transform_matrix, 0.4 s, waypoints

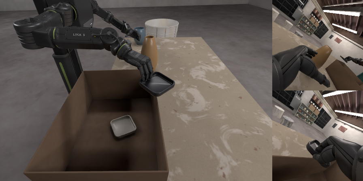R 544 -562 262, 36 -12 -93, 80 -48 37, 0, tips 14 33 103, 17 46 106, 3 43 104, -11 39 102, -23 42 92. L 421 72 215, -11 -99 -9, -99 11 2, 81, tips 13 10 103, 18 -89 104, 3 -89 105, -11 -90 102, -24 -88 86. Camera 543 -1051 572, -8 78 -62, 100 7 -4
right matrix: 0.486 0.796 0.359 0.544 0.870 -0.478 -0.119 -0.562 0.077 0.371 -0.925 0.262; gripper: 0.000; thumb: 0.014 0.033 0.103; index: 0.017 0.046 0.106; middle: 0.003 0.043 0.104; ring: -0.011 0.039 0.102; little: -0.023 0.042 0.092
left matrix: 0.006 -0.994 -0.108 0.421 -0.088 0.107 -0.990 0.072 0.996 0.015 -0.087 0.215; gripper: 0.081; thumb: 0.013 0.010 0.103; index: 0.018 -0.089 0.104; middle: 0.003 -0.089 0.105; ring: -0.011 -0.090 0.102; little: -0.024 -0.088 0.086

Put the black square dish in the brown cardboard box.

right matrix: 0.762 0.578 0.293 0.478 0.644 -0.726 -0.243 -0.648 0.072 0.373 -0.925 0.239; thumb: 0.013 0.065 0.085; index: 0.015 0.021 0.092; middle: 0.004 0.033 0.098; ring: -0.009 0.034 0.100; little: -0.023 0.043 0.092
left matrix: 0.005 -0.994 -0.107 0.421 -0.088 0.106 -0.990 0.072 0.996 0.014 -0.087 0.215
